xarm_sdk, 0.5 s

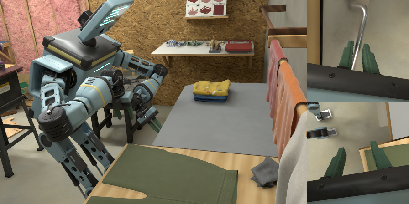R 357 -182 963, 8 26 -96, 100 1 9, 50. L 422 79 768, 67 -6 -74, -74 -2 -67, 18. Base. Camera 895 -1268 1512, -32 87 -38, 94 32 -7
right.set_servo_cartesian([356.8, -182.2, 963.4, 174.8, -14.8, 92.1])
right.set_gripper_position(387)
left.set_servo_cartesian([422.0, 78.8, 768.2, -137.7, -3.3, -91.3])
left.set_gripper_position(143)
base.move(0.0, 0.0, 0.0)

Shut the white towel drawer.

left.set_servo_cartesian([397.5, 89.4, 818.1, -148.1, -5.5, -91.5])
left.set_gripper_position(285)
